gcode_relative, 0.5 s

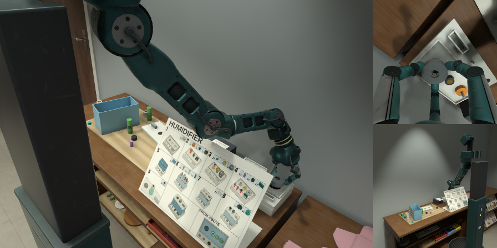R 540 -246 86, 0 0 -100, -25 97 0, 50, tips 0 -33 152, 29 16 152, -29 17 152. Base. Camera -245 -473 752, 64 56 -52, 68 -73 5

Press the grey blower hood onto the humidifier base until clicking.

G91 G1 X1.1 Y0.8 Z-9.0 A0.0 B0.0 C0.0 S34.8
